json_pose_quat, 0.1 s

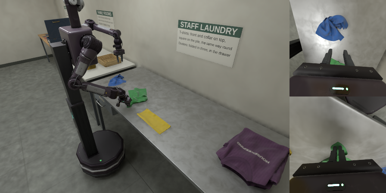R 282 -233 816, 39 20 -90, -47 88 -1, 6. L 486 229 1065, 0 0 -100, 100 -2 0, 37. Base. Camera -302 -1340 1693, 48 69 -54, 81 -59 -4
{"right": {"position": [0.282, -0.233, 0.816], "rotation": [0.221, -0.240, 0.944, 0.048], "gripper": 0.006}, "left": {"position": [0.486, 0.229, 1.065], "rotation": [0.002, -0.713, -0.702, -0.001], "gripper": 0.037}, "base": [0.000, 0.000, 0.000]}

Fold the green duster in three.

{"right": {"position": [0.246, -0.246, 0.798], "rotation": [0.201, -0.214, 0.955, 0.046], "gripper": 0.008}, "left": {"position": [0.486, 0.228, 1.065], "rotation": [0.003, -0.713, -0.702, -0.002]}}
